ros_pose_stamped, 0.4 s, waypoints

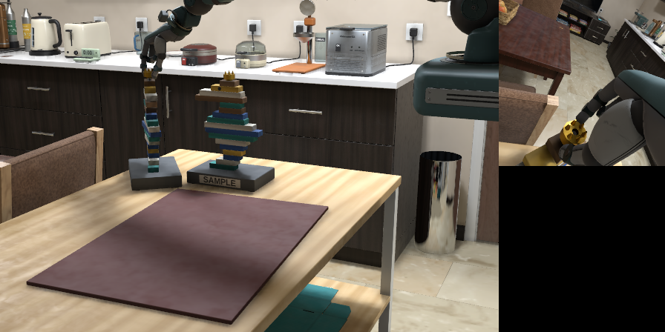R 881 -59 293, 19 21 -96, 91 -40 9, 19, tips 14 23 124, 15 70 125, 7 44 63. Base. Camera -122 1377 526, 43 -86 -27, -90 -44 -1
pose: {position: {x: 0.8815, y: -0.0590, z: 0.2931}, orientation: {x: -0.826, y: -0.545, z: -0.140, w: 0.036}}
gripper: {position: 0.0189}
thumb: {thumb_x: 0.0145, thumb_y: 0.0232, thumb_z: 0.1243}
index: {index_x: 0.0153, index_y: 0.0702, index_z: 0.1248}
middle: {middle_x: 0.0068, middle_y: 0.0440, middle_z: 0.0627}
base: {forward: 0.0000, left: 0.0000, turn_left: 0.000}

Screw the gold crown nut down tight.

pose: {position: {x: 0.8808, y: -0.0567, z: 0.2926}, orientation: {x: -0.638, y: -0.761, z: 0.036, w: -0.115}}
gripper: {position: 0.0191}
thumb: {thumb_x: 0.0144, thumb_y: 0.0223, thumb_z: 0.1242}
index: {index_x: 0.0153, index_y: 0.0706, index_z: 0.1248}
middle: {middle_x: 0.0068, middle_y: 0.0430, middle_z: 0.0687}
